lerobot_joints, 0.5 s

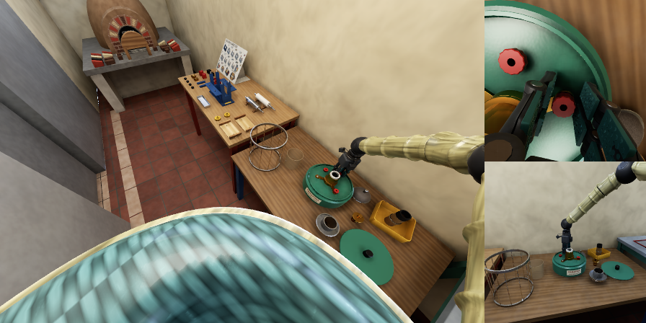R joints 98 3 30 65 -45 -45 -1, 886 -32 816, 0 0 -100, 63 -78 0, 33. Torso joints 779. Base. Camera 106 49 1620, 46 40 -79, 66 -75 0
{"j1.pos": 98.4, "j2.pos": 2.7, "j3.pos": 29.7, "j4.pos": 64.9, "j5.pos": -45.4, "j6.pos": -44.5, "j7.pos": -1.2, "grip.pos": 29, "t1.pos": 779.2, "forward.pos": 0.0, "left.pos": 0.0, "turn_left.pos": 0.0}

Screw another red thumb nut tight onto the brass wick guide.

{"j1.pos": 95.1, "j2.pos": 9.2, "j3.pos": 40.9, "j4.pos": 66.3, "j5.pos": -59.9, "j6.pos": -49.6, "j7.pos": -57.4, "grip.pos": 29, "t1.pos": 777.4, "forward.pos": 0.0, "left.pos": 0.0, "turn_left.pos": 0.0}
